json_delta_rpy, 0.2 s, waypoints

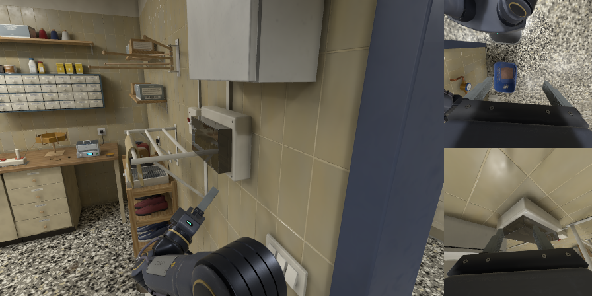R 615 -245 1275, 44 -78 44, 70 0 -71, 62. L 318 201 1305, 0 0 -100, 0 100 0, 110. Camera 58 -37 1590, 88 -38 -28, -40 -92 0

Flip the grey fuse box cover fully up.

{"right": {"position": {"x": 22.1, "y": -14.1, "z": 11.3}}, "left": {"position": {"x": 0.1, "y": 0.0, "z": -0.1}, "rotation": {"roll": 0.0, "pitch": -0.1, "yaw": 0.0}}}
